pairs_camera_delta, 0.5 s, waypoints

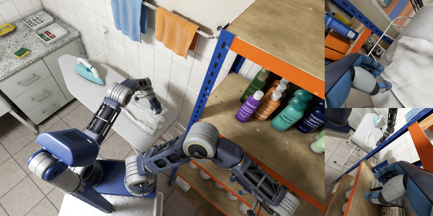R 310 327 831, -6 54 84, -44 -77 46, 37, tips 12 14 105, 18 64 105, 3 65 105, -11 64 102. L -53 22 1359, -6 54 84, -73 -60 34, 27, tips 12 -20 105, 18 -59 106, 3 -59 105, -11 -60 102. Camera 2106, 6 -54 -84

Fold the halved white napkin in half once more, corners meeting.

R: position x=+0 y=+0 z=+0 rotation rx=+0.0 ry=-0.2 rz=-0.1 grip=+1 thumb thumb_x=+0 thumb_y=+0 thumb_z=+0 middle middle_x=+0 middle_y=+1 middle_z=+0 ring ring_x=+0 ring_y=+0 ring_z=+0 | L: position x=+40 y=+21 z=-11 rotation rx=-0.1 ry=+0.1 rz=-0.1 grip=+7 thumb thumb_x=+1 thumb_y=+3 thumb_z=+0 index index_x=+0 index_y=-3 index_z=+0 middle middle_x=+0 middle_y=-3 middle_z=+0 ring ring_x=+0 ring_y=-3 ring_z=+0
